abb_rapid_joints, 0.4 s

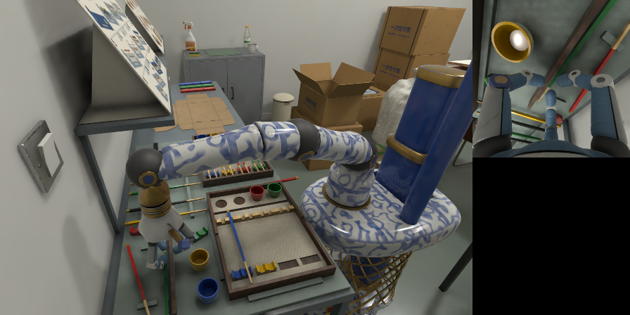R joints -25 59 -34 41 28 86 4, 663 150 43, -1 -1 -100, 100 -1 -1, 21, tips 0 -19 133, 16 9 133, -16 9 133. Torso joints 418. Base. Camera 606 573 569, -21 -81 -54, -97 26 0
MoveAbsJ [-25.5,58.8,-33.8,40.8,28.0,86.4,4.5], vmax, fine, tool0;
g_MoveTo 21.1;
Set_thumb [0.0,-19.1,133.0];
Set_index [15.8,8.8,132.9];
Set_middle [-16.1,9.1,133.0];
Set_torso [418.0];
Set_base [0.0,0.0,0.0];

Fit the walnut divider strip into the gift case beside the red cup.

MoveAbsJ [-25.7,58.8,-33.7,41.9,28.0,85.1,4.2], vmax, fine, tool0;
g_MoveTo 21.3;
Set_thumb [0.0,-19.2,132.9];
Set_index [15.8,9.1,132.8];
Set_middle [-15.9,9.1,132.6];
Set_base [0.1,0.0,0.0];
